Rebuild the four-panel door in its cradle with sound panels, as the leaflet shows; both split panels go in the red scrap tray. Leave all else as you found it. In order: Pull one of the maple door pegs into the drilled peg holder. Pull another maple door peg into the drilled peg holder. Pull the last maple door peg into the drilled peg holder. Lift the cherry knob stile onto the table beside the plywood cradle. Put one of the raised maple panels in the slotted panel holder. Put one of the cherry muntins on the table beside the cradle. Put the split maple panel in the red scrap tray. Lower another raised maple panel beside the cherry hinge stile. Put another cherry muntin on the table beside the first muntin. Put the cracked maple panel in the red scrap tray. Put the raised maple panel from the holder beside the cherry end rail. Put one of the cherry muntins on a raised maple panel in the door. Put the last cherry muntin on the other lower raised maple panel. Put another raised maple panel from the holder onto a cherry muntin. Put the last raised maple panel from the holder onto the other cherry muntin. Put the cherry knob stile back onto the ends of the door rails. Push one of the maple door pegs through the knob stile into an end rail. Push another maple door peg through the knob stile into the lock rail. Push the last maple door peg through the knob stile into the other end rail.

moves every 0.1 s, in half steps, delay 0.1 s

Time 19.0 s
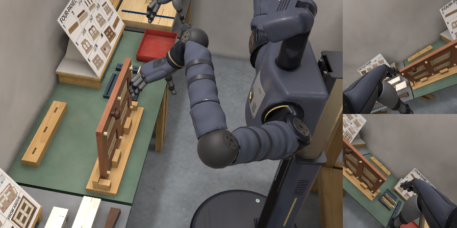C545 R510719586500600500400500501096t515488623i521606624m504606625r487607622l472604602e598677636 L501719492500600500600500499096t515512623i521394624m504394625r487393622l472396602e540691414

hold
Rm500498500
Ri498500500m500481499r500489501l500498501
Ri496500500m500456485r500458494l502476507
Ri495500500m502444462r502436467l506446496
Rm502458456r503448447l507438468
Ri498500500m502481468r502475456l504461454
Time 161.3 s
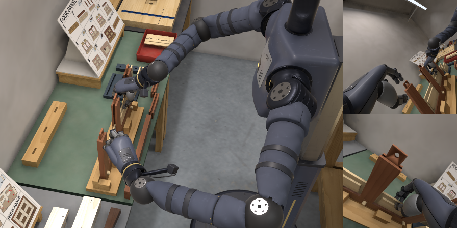C545 R472788545488599499403489522001t514537624i524553626m506554625r490543556l478542551e545743609 L476751464467570564532572438035t515478625i524428626m506428625r491460566l479461560e566715385

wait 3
R502502501
hold
R500502500
hold
hold
Rt501508498i499496499m500496498
R500500500t500503499i500499499m500499499
R500498500t500499500i500501500m500501500
R500496500t500498500i500502500m500502500
R500480500t500496500i500503500m500503500
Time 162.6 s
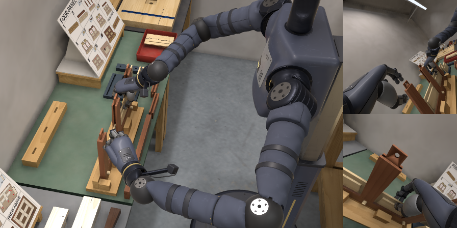C545 R472788545488599499403489522003t514536624i524554626m506555625r490543556l478542551e545743609 L476751464467570564532572438035t515478625i524428626m506428625r491460566l479461560e566715385

R500462500t500496500i500504500m500504500
R500434500t500489500i500513500m500512500r500498504l500498504
R499412502t501490500i500514500m500512500r500499504l500499503e478462507
R500398500t501492500m500510500r500498507l501498506e473454505
R500392500r500500504l500500503e472454501
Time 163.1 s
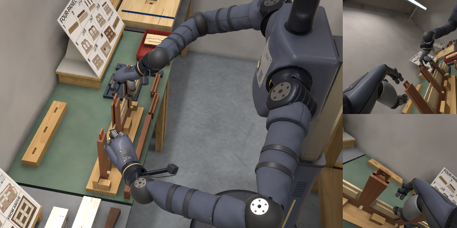C545 R472772545488599499403488522027t515525624i524568626m506568625r490542559l478541554e542738611 L476751464467570564532572438035t515478625i524428626m506428625r491460566l479461560e566715385

R502392501r500500503l500500503e475454500
R506396506501500498500r500500502l500500502e478454501
R524420527e497464522
R543454553501500496500r500500502
R553504567499500496500r500500502l500500501
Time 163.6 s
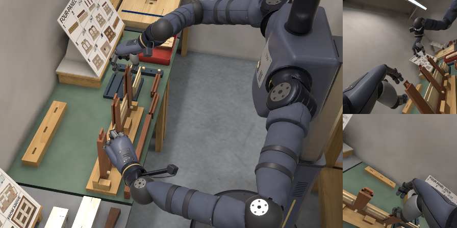C545 R477745551489599500403490522032t515523624i524571626m506570625r490541564l478540558e539725616 L476752463467569564532572439035t515478625i524428626m506428625r491460566l479461560e566715385

R557546568499498496500
R552572563500498494500r500499501
R545582554500500494500l501499501
R541588548500500494500e568520549
R538592543e564514541
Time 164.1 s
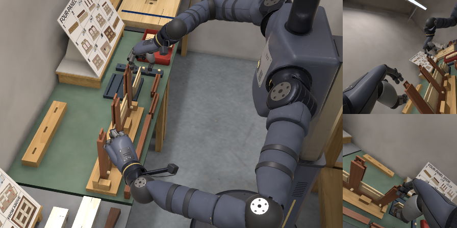C545 R490761566494600499402494521032t515523624i524571626m506570625r490540566l479539559e554731629 L476751464467570564532572438035t515478625i524428626m506428625r491460566l479461560e566715385

R535596540501498496500
R531598538502498494500
R526598534
R524600529499500496500
R521598524499498496500
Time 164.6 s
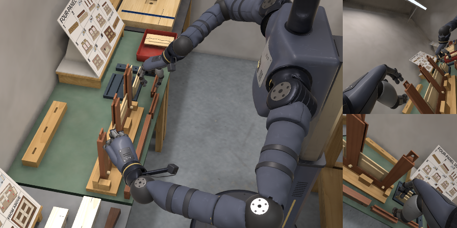C545 R499788576498600500402498520032t515523624i524571626m506570625r490540566l479539560e570736638 L476751464467570564532572438035t515478625i524428626m506428625r491460566l479461560e566715385

R516592520e523518500
R509574511501500498500e510516495
R505552504
R502532501
R500516500
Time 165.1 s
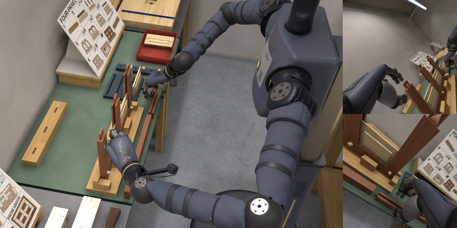C545 R502808580500600500402500519032t515523624i524571626m506570625r490540566l479539560e575741637 L476751464467570564532572438035t515478625i524428626m506428625r491460566l479461560e566715385

R500506500
hold
hold
hold
R500510500
R500520500500498500500
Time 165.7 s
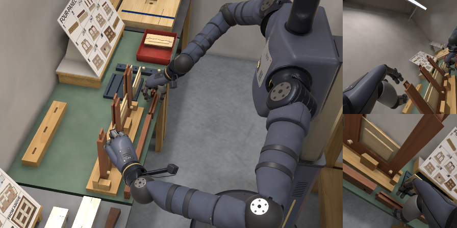C545 R502810580500600500402500519032t515523624i524571626m506570625r490540566l479539560e575742636 L476751464467570564532572438035t515478625i524428626m506428625r491460566l479461560e566715385

R500528500
R500530500
R500526500
R500518500
R500510500
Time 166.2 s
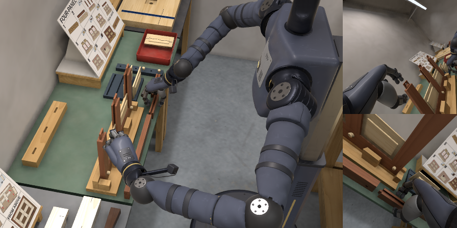C545 R502817580500600500402500518032t515523624i524571626m506570625r490540566l479539560e576744635 L476751464467570564532572438035t515478625i524428626m506428625r491460566l479461560e566715385

R500502500
hold
hold
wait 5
Rt500505500i500494500m500495500
hold
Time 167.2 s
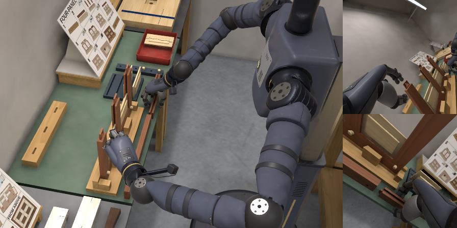C545 R502818580500600500402500518030t515524624i524570626m506570625r490540566l479539560e576745635 L476751464467570564532572438035t515478625i524428626m506428625r491460566l479461560e566715385

Rt500505500i500494500
Rt500505500i500494500m500495500
Rt500504500i500494500
Rt500504500i500494500m500495500
Rt500500499i500499500m500495500
